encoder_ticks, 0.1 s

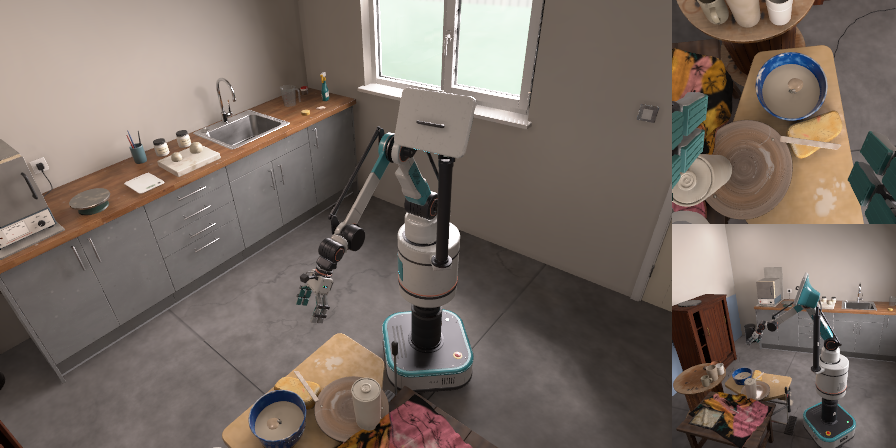R joints -49 30 125 -6 57 -154, 546 566 483, 42 35 -84, 46 -88 -14, 120. Torso joints 90. Camera 365 1824 1722, 3 -83 -56, -100 2 -9
1486,2389,3466,1977,2696,296,120,90

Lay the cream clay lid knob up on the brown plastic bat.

1430,2443,3519,1947,2727,331,120,90
